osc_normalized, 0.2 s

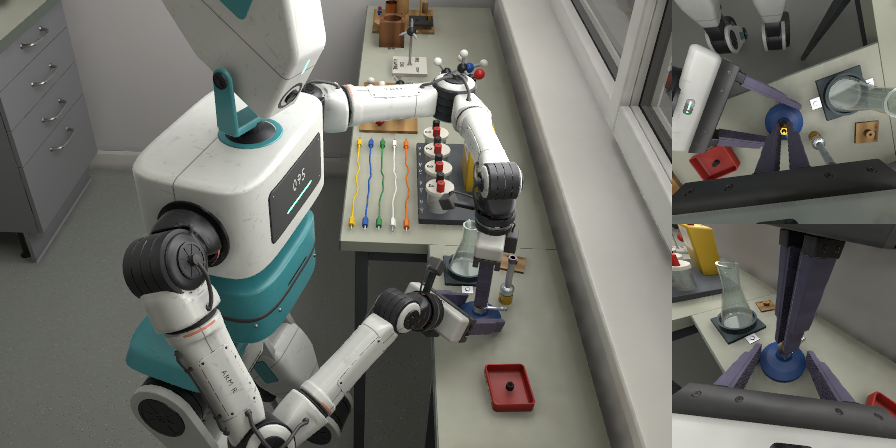R 443 156 17, 44 73 -52, 86 -51 0, 82. L 443 158 57, 0 0 -100, -8 100 0, 12. Base. Camera 542 -867 967, -29 75 -60, 94 35 -1

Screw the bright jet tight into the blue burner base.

[0.000, 0.000, 0.000, 0.000, 0.000, 0.000, -0.12, 0.000, -0.006, 0.000, 0.006, 0.000, 0.001, 0.61, 0.000, 0.000, 0.000]
